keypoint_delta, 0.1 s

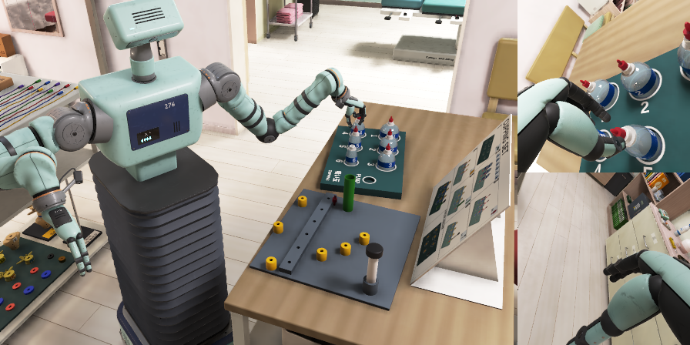R -404 693 792, 0 100 0, 59 0 -81, 81, tips 13 -10 103, 18 89 104, 3 90 105. L 311 797 1569, 4 100 4, -94 5 -34, 14, tips 13 -21 105, 13 -57 105, 5 -37 61. Base. Camera 925, -2 53 85, 100 3 0

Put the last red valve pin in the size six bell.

R500500500500500499500500499 L486494465509500497493501492t500493499i501506499m500501500 B500500500
